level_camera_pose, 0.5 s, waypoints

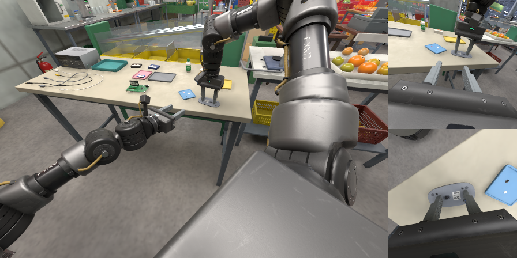R 72 388 586, 0 100 0, -88 0 47, 50. L -72 350 453, 53 19 82, 84 0 -54, 50. Camera 404, 0 71 70, 100 0 0
R518597397500600500412500547050 L482587363553519582584500446050

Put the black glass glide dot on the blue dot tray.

R524599406500600500400500492050 L482588364553520582584500446050
